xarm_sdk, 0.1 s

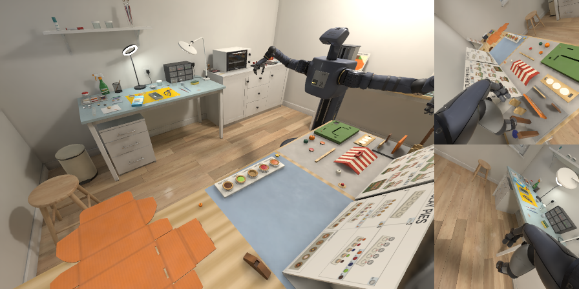R 311 -519 171, 0 0 -100, 93 -37 0, 39, tips 15 20 125, 23 74 126, 6 74 126, -10 40 66, -21 39 60. L 233 699 244, 0 2 -100, -100 -1 0, 44, tips 15 -17 124, 24 -76 126, 6 -76 125, -10 -40 66, -21 -39 60. Base. Camera 1464 977 621, -34 -75 -57, -90 43 -3
right.set_servo_cartesian([310.7, -519.4, 170.8, -179.8, 0.0, 68.1])
right.set_gripper_position(348)
right.move_thumb(15.3, 19.6, 124.8)
right.move_index(23.3, 73.8, 126.0)
right.move_middle(6.0, 74.0, 125.6)
right.move_ring(-10.1, 40.4, 66.0)
right.move_little(-21.3, 38.7, 59.5)
left.set_servo_cartesian([233.3, 699.0, 244.2, 180.0, 1.2, -89.3])
left.set_gripper_position(390)
left.move_thumb(14.5, -17.2, 124.5)
left.move_index(24.0, -76.4, 125.8)
left.move_middle(6.2, -76.0, 125.2)
left.move_ring(-10.2, -40.3, 65.8)
left.move_little(-21.2, -39.3, 59.9)
base.move(0.0, 0.0, 0.0)

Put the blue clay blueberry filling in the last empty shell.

right.set_servo_cartesian([310.6, -519.3, 171.0, -179.8, 0.0, 68.1])
right.set_gripper_position(349)
right.move_thumb(15.2, 18.9, 124.9)
right.move_middle(6.0, 74.0, 125.5)
right.move_ring(-10.0, 39.7, 65.9)
right.move_little(-20.7, 38.8, 58.7)
left.set_servo_cartesian([221.9, 750.2, 247.0, 180.0, 1.9, -88.8])
left.move_thumb(14.6, -17.2, 124.5)
left.move_index(24.0, -76.3, 125.8)
left.move_ring(-10.3, -40.3, 65.4)
left.move_little(-20.9, -39.4, 60.0)
base.move(-0.1, 0.0, 0.0)
